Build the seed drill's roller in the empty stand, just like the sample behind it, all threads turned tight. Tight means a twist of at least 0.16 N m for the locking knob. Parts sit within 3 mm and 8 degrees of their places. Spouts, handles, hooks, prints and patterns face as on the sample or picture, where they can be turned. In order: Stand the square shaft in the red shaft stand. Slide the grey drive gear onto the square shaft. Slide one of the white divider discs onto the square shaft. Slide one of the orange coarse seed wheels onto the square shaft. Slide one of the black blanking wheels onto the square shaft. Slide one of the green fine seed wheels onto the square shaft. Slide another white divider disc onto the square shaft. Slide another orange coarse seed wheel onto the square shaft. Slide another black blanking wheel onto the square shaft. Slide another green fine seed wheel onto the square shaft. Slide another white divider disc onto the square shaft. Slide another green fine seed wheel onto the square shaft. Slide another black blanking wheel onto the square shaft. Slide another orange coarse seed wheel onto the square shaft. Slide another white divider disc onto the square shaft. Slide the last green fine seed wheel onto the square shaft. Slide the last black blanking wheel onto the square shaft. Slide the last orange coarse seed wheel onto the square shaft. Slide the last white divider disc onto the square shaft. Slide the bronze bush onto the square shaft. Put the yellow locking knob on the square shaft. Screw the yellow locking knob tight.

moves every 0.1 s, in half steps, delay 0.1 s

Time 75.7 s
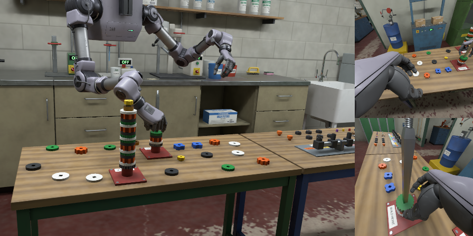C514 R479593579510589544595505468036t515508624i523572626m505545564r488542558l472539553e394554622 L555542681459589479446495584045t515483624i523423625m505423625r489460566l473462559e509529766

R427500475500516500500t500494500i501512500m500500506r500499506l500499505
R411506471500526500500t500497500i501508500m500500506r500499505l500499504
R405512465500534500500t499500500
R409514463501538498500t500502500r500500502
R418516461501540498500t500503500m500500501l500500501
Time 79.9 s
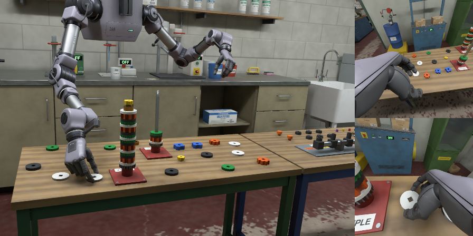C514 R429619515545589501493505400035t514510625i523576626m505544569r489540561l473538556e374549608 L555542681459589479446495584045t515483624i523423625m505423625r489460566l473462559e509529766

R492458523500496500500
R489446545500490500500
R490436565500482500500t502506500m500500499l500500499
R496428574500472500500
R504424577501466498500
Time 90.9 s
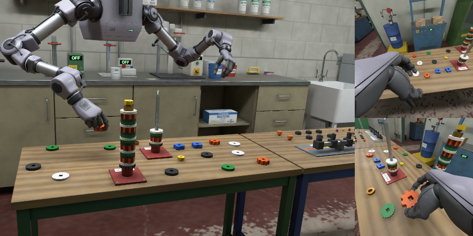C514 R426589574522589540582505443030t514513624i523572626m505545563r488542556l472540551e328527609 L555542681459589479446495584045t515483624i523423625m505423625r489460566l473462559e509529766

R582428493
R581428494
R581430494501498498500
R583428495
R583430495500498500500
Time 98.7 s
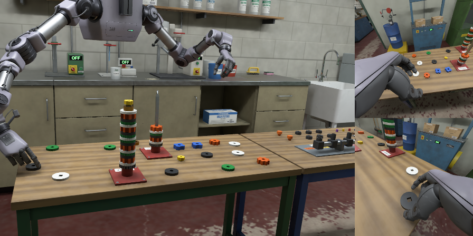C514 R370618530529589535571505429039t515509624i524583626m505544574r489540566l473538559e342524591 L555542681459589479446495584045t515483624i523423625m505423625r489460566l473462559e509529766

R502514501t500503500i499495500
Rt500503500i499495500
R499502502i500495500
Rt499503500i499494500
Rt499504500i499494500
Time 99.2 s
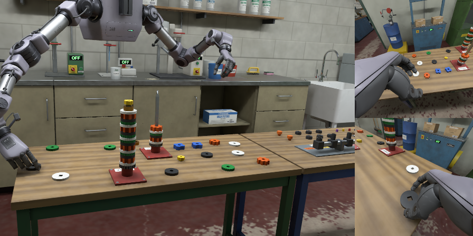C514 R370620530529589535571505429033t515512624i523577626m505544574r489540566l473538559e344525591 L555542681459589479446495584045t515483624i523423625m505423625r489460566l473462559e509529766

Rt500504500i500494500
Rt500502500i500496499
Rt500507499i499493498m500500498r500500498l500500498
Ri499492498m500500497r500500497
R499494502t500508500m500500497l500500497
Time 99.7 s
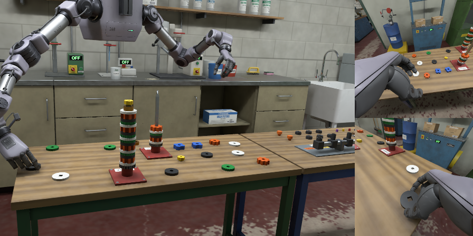C514 R370620531529589535571505429031t515513624i523574625m505544573r489540564l473538558e344525591 L555542681459589479446495584045t515483624i523423625m505423625r489460566l473462559e509529766

R502484501t500508500m500500497r500500497
R509470504m500500497r500500497l500500498
R523460506
R543452515500498500500t502508499m500500497r500500497l500500498
R563446521500494500500
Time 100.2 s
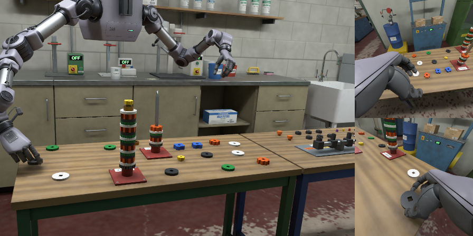C514 R375612532528589535571505430031t514513625i523574625m505544568r489540560l473538555e334518593 L555542681459589479446495584045t515483624i523423625m505423625r489460566l473462559e509529766

R580442528501492498500m500500497r500501498l500501498
R585442531501490498500
R591440533501490498500
R590442532501488498500m500501499r500501499l500501499
R592444531501486498500
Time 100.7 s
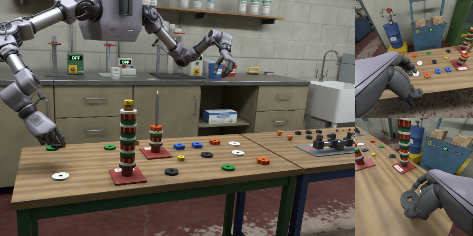C514 R396597540525589538577505436031t515513624i523574625m505544565r488541558l473539553e327506590 L555542681459589479446495584045t515483624i523423625m505423625r489460566l473462559e509529766

R591446530500486500500
R590446532500486500500
R593444534500484500500
R591446533501484498500
R592446531501484498500
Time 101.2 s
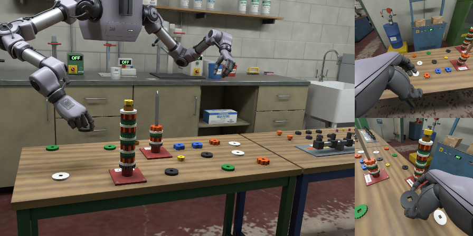C514 R419583548520589541585506447031t515513624i523574625m505545565r488542557l472539552e331511590 L555542681459589479446495584045t515483624i523423625m505423625r489460566l473462559e509529766

R592448531501484498500
R591448533500484500500
R590448534500484500500
R590448534500486500500
R590448534501486498500
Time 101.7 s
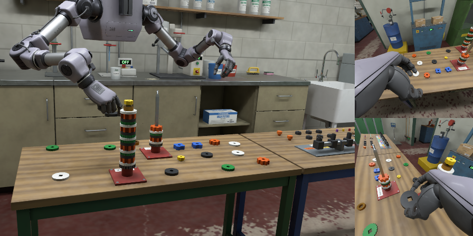C514 R440571555514589543591506458031t515513624i523574625m505545565r488542557l472539552e343526592 L555542681459589479446495584045t515483624i523423625m505423625r489460566l473462559e509529766

R592448535501486498500
R592446535500486500500
R591446537500488500500
R587448539500490500500
R584450540500492500500
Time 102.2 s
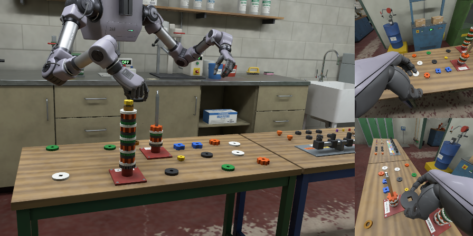C514 R465556566510589545595505469031t515513624i523574625m505545565r488542557l472539552e379544598 L555542681459589479446495584045t515483624i523423625m505423625r489460566l473462559e509529766

R571456538500494500500
R557462534500496500500
R537472527
R518484520
R507492512
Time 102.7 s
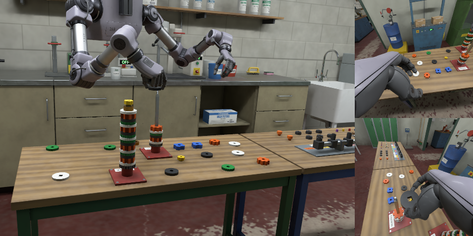C514 R478547574508589545596505472031t515513624i523574625m505545565r488542557l472539552e399546604 L555542681459589479446495584045t515483624i523423625m505423625r489460566l473462559e509529766

hold
hold
hold
R502502508
R503502521
R505502539500504500500
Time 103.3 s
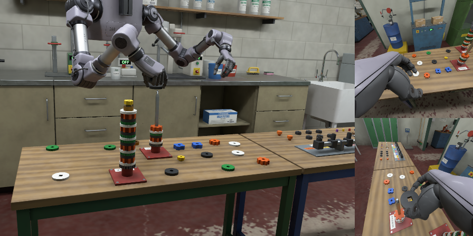C514 R478547575508589545596505472031t515513624i523574625m505545565r488542557l472539552e401547606 L555542681459589479446495584045t515483624i523423625m505423625r489460566l473462559e509529766

R505504547500506500500
R505512539
R503522521500502500500
R503528507
R501532503
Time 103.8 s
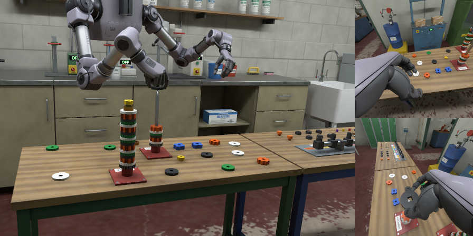C514 R480550583510589544595505469031t515513624i523574625m505545565r488542557l472539552e403551616 L555542681459589479446495584045t515483624i523423625m505423625r489460566l473462559e509529766

R500538500
R500544500
R500562500
R502578501
R502596501
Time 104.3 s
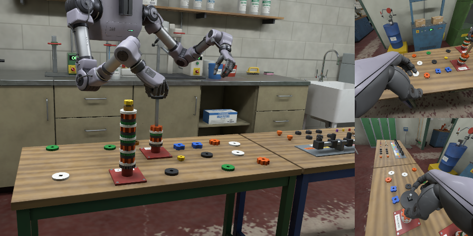C514 R480563583510589545595505469031t515513624i523574625m505545565r488542557l472539552e399553621 L555542681459589479446495584045t515483624i523423625m505423625r489460566l473462559e509529766

R502602501
R501598503
R501584503
R500556500
R500534500
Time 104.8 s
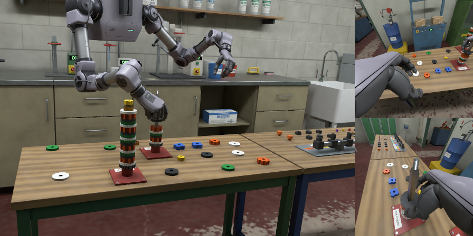C514 R480586584510589545595505469031t515513624i523574625m505545565r488542557l472539552e397555626 L555542681459589479446495584045t515483624i523423625m505423625r489460566l473462559e509529766

R500516500
hold
hold
R500500500t500506500i499494500
R500498500t500502500i500498500
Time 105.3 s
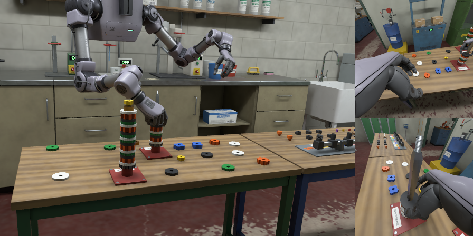C514 R480589584510589544595505469032t515513624i523574626m505545565r488542557l472539552e396555627 L555542681459589479446495584045t515483624i523423625m505423625r489460566l473462559e509529766

R497492493t500499500i500501500
R495486487
R492476476t500499500
R488470468t500499500i500501500
R475472466t500497500i501506500m500499503r500499503l500499502
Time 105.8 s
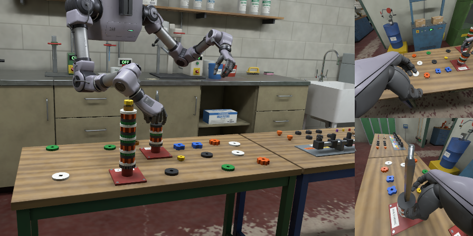C514 R479585580510589544595505469034t515511624i523575626m505545565r488542557l472539552e395554622 L555542681459589479446495584045t515483624i523423625m505423625r489460566l473462559e509529766

R457482471500502500500t500494500i501509500m500499505r500499505l500499504
R429496476t500496500m500499507r500498506l500499505
R410508483500504500500t500499500m500500506r500499505l500499504
R400524495502506501500m500500504r500499504l500499503
R400536509502506501500
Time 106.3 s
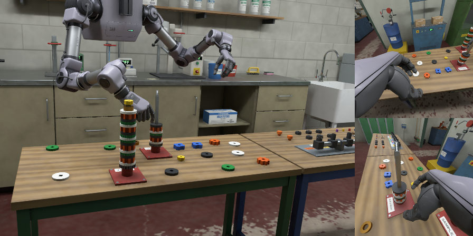C514 R460584574511589544594505466041t515508624i524584626m505543573r489540564l473538558e373552615 L555542681459589479446495584045t515483624i523423625m505423625r489460566l473462559e509529766

R408548522500506500500m500500501
R412556530500508500500l500500501
R418564539501508498500
R425568546501508498500
R438570550500506500500
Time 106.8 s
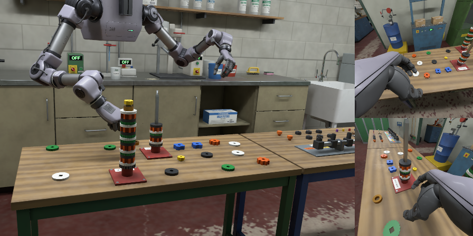C514 R439599583514589543592505460041t515508624i524584626m505543574r489540566l473537560e347546621 L555542681459589479446495584045t515483624i523423625m505423625r489460566l473462559e509529766

R446572551
R458566544500504500500
R468558536
R483542522
R492528512
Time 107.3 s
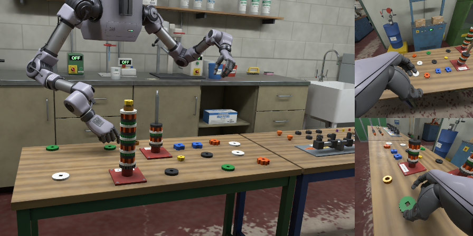C514 R429614593515589543590505458041t515508624i524584626m505543574r489540566l473537560e341546633 L555542681459589479446495584045t515483624i523423625m505423625r489460566l473462559e509529766

R498512503
R499504502
hold
hold
R503512499t500502500i500497500
R503522499t500504500i500495500
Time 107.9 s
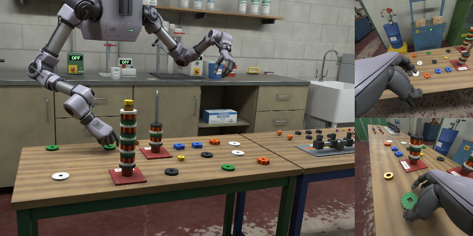C514 R428617593515589543590505458041t515508624i524584626m505543574r489540566l473537560e342546634 L555542681459589479446495584045t515483624i523423625m505423625r489460566l473462559e509529766

R502522501
R500512500t500503500i500495500
R500506500t500503500i500495500
Ri499495500
Ri499495500
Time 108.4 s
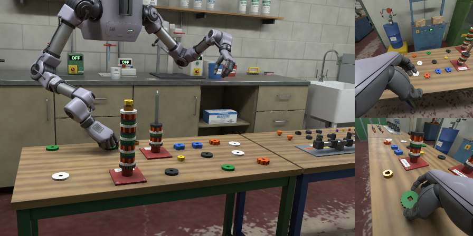C514 R429620593515589543590505458034t516511624i523577626m505543574r489540566l473537560e344547634 L555542681459589479446495584045t515483624i523423625m505423625r489460566l473462559e509529766

Rt499504500i499495500
Rt499505500i499495500
Ri499494500
Rt500503500i500496499
Rt500507499i500492498m500500498r500501498l500500498
Rt500508499m500500497r500500497
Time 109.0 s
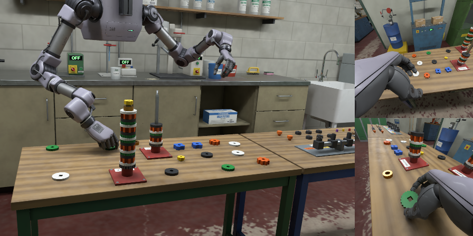C514 R429620593516589543590505458032t516512625i523575626m505543574r489540566l473537560e344548634 L555542681459589479446495584045t515483624i523423625m505423625r489460566l473462559e509529766

R499502502i499492499m500500497l500500497
R499494502m500500497r500500497
R500480500m500500497r500500497l500500498
R508460496t501508500m500500497l500500498
R519440489m500500497r500500497l500500498
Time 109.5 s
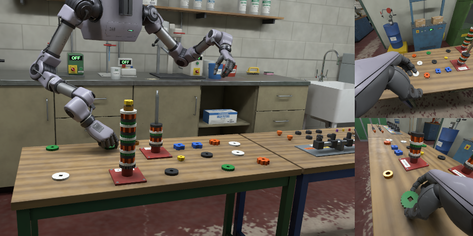C514 R429618594515589543590505458031t515513624i523574626m505544569r489540561l473537556e343547634 L555542681459589479446495584045t515483624i523423625m505423625r489460566l473462559e509529766

R535424480500502500500
R548412472500504500500m500500497r500501498l500501498
R555408469500506500500
R558406467500506500500
R560410468500506500500m500501499r500502499l500501499
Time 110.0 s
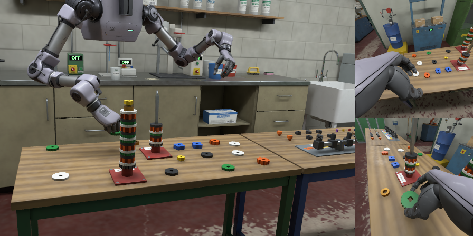C514 R440596587516589542589505455031t515513625i523574626m505544565r488541558l473538553e347547626 L555542681459589479446495584045t515483624i523423625m505423625r489460566l473462559e509529766

R561410466500508500500
R562412469500508500500
R562412469500508500500
R562412469500506500500
R562412472500506500500
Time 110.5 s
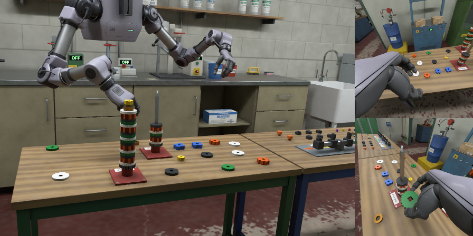C514 R455573579519589541586505449031t515513625i523574626m505545564r488543557l473539552e364551617 L555542681459589479446495584045t515483624i523423625m505423625r489460566l473462559e509529766

R563412475500506500500
R564412480
R558420486500502500500
R548438494500502500500
R532458502
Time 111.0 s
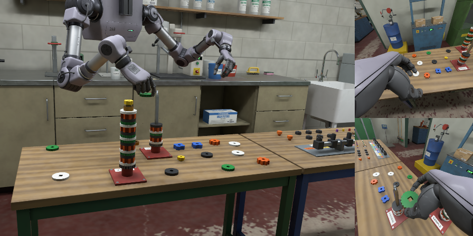C514 R471552574521589540584505446031t515513625i523574626m505545564r488543557l473539552e389551612 L555542681459589479446495584045t515483624i523423625m505423625r489460566l473462559e509529766

R520474509
R509488508t502508499
hold
hold
hold
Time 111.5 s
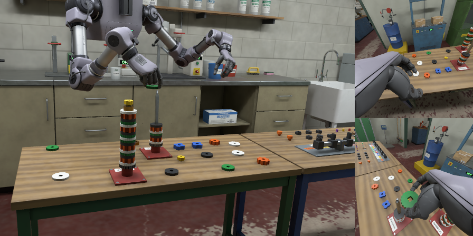C514 R475547575521589540584505445031t515513624i523574626m505545564r488543557l473539552e395551613 L555542681459589479446495584045t515483624i523423625m505423625r489460566l473462559e509529766

R504500508
R509500518500502500500
R517502536
R521504543500502500500
R517512536500502500500
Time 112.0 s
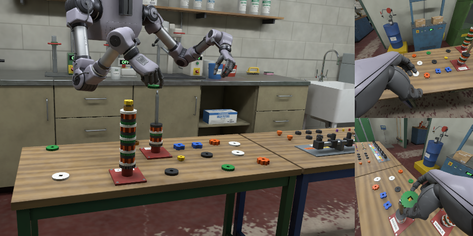C514 R476547578521589540583505445031t515513624i523574626m505545564r488543557l473539552e399552618 L555542681459589479446495584045t515483624i523423625m505423625r489460566l473462559e509529766

R509520518500502500500
R503528507
R501532503
R502536501
R500542500
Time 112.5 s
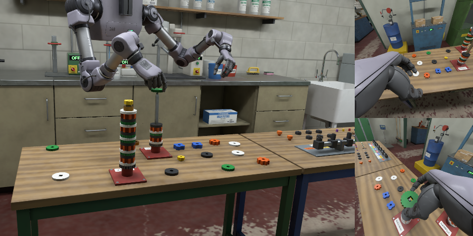C514 R479553583522589540583505444031t516513624i523574626m505545564r488543557l473539552e402554628 L555542681459589479446495584045t515483624i523423625m505423625r489460566l473462559e509529766

R500556500
R502570501
R501588503
R501600503
R502594501
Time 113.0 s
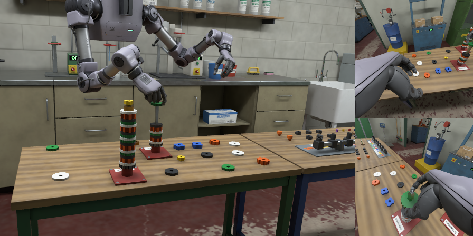C514 R479571584522589540583505444031t516513624i523574626m505545564r488543557l473539552e396556634 L555542681459589479446495584045t515483624i523423625m505423625r489460566l473462559e509529766

R502576501
R502554501
R500534500
R500516500
hold
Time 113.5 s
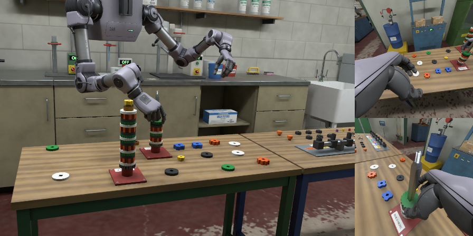C514 R479586584522589540583505444031t516513624i523574626m505545564r488543557l473539552e394557636 L555542681459589479446495584045t515483624i523423625m505423625r489460566l473462559e509529766

hold
R500500500t501506500i499494499
R498498499t501502500i500498500
R497492493t500499500i500501500
R492484487
R486474478t500499500i500501500
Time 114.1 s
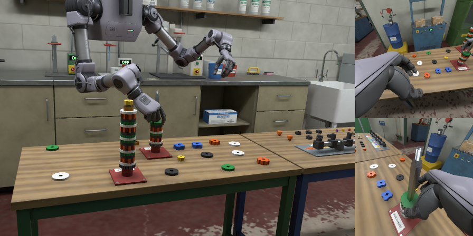C514 R479586584522589540583505444033t516512624i523575626m505545564r488543557l473539552e394557636 L555542681459589479446495584045t515483624i523423625m505423625r489460566l473462559e509529766

R479472471t500499500i500501500
R465480469t500496500i501507500m500499505r500498504l500499503
R452492468500502500500t499493500i501510500m500499507r500499505l500499505
R429506462500506500500m500499507r500499505
R413516454500508500500t499497500m500500505r500499505l500499504
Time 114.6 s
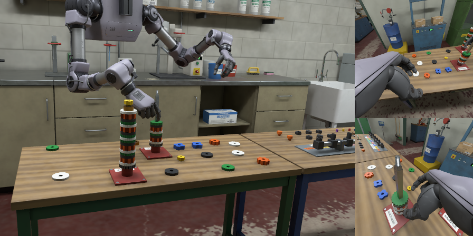C514 R470581576522589539582505443041t516507624i524583626m505543570r488541561l473538556e380555625 L555542681459589479446495584045t515483624i523423625m505423625r489460566l473462559e509529766

R405522448500510500500t499500500m500500503r500499504
R404528445500510500500t500501500m500500502
R405532444500512500500l500500501
R408532440500514500500t500501500m500500501
R412534438501516498500
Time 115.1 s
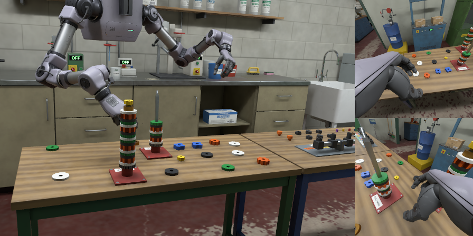C514 R449587564525589537577505437043t515506624i524586626m505543574r489540565l473537559e356547614 L555542681459589479446495584045t515483624i523423625m505423625r489460566l473462559e509529766

R414536435501516498500
R416536431500516500500
R420536429499516502500
R422540426499516502500
R425540425500514500500
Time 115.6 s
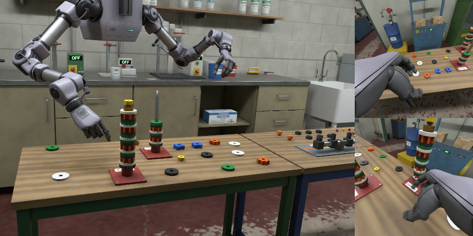C514 R425597545531589534567505426043t515507624i524586626m505543574r489540566l473537559e338531602 L555542681459589479446495584045t515483624i523423625m505423625r489460566l473462559e509529766

R429540423500514500500
R429542419500514500500
R435546418499512502500
R441546419499510502500
R453544430
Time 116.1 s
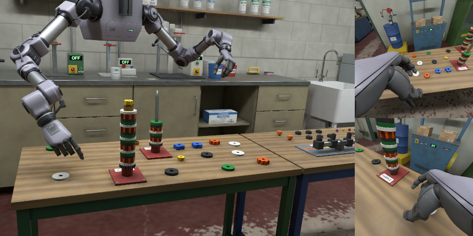C514 R407608524535589530558505418043t515507624i524586626m505543574r489540566l473537559e346530594 L555542681459589479446495584045t515483624i523423625m505423625r489460566l473462559e509529766

R464542442499504502500
R478536461
R489526481499502502500
R494514494
R496508499
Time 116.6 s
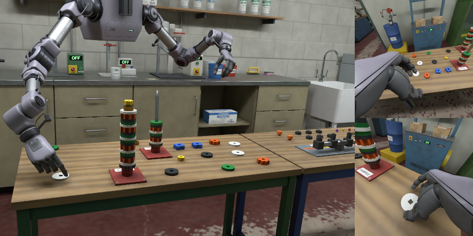C514 R401616513536589529555505417043t515507624i524586626m505543574r489540566l473537559e360531587 L555542681459589479446495584045t515483624i523423625m505423625r489460566l473462559e509529766

hold
hold
R498512499i500499500
R500522500t500504500i500496500
R503520502
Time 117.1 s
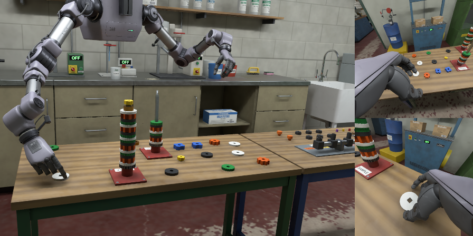C514 R400618513535589529555505417043t515507624i524585626m505543574r489540566l473537559e364531586 L555542681459589479446495584045t515483624i523423625m505423625r489460566l473462559e509529766

R502510501i500496500
Rt500503500i499495500
hold
Rt500503500i500495500
Rt500504500i500495500
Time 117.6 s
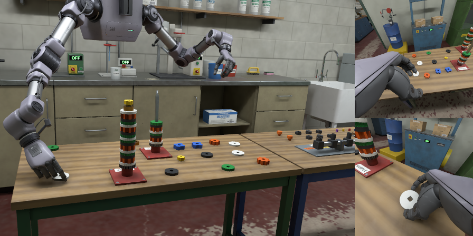C514 R401620513535589529555505417035t515511624i523579626m505543574r489540566l473537559e366530585 L555542681459589479446495584045t515483624i523423625m505423625r489460566l473462559e509529766

R499504502i500494500
R499506502t500499500i500499500
Rt500504500i500495499m500500499l500500499
R498508503t500506500i500495499m500500497r500500497l500500498
Ri500494499l500500497
R499506504t499506500m500500497r500500497
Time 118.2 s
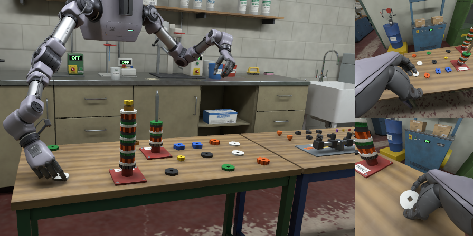C514 R401620513535589529555505417035t516510624i523577626m505543572r489540564l473537558e368530584 L555542681459589479446495584045t515483624i523423625m505423625r489460566l473462559e509529766

R497498505i500495500m500500497r500500497l500500498
R498486506
R508470510t500507499m500500497r500501498l500501498
R522454515r500501498
R538442530500496500500t501506500m500501498
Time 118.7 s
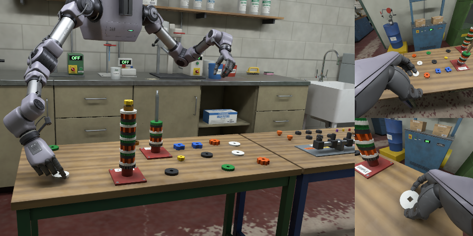C514 R402616514535589529555505417033t515512624i523577626m505543568r488541560l473538555e357531590 L555542681459589479446495584045t515483624i523423625m505423625r489460566l473462559e509529766

R553434543l500501499
R564428552499494497500
R570428557499492497500
R572430558501490498500
R572432558501490498500
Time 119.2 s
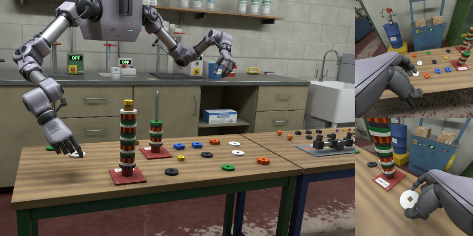C514 R414601524533590529559505419034t515512625i523577626m505544567r488541559l473539554e344529595 L555542681459589479446495584045t515483624i523423625m505423625r489460566l473462559e509529766

R572434558501490498500
R572432558501490498500
R573432559501490498500
R572436558501488498500
R572436561501488498500
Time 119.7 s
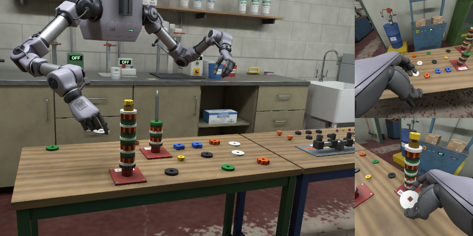C514 R434582541531589533566505425034t515512625i523577626m505544567r488541559l473539554e343531598 L555542681459589479446495584045t515483624i523423625m505423625r489460566l473462559e509529766

R573434559500488500500
R571436560500490500500
R571438560502490501500
R572438561503490499500
R572438561501490498500
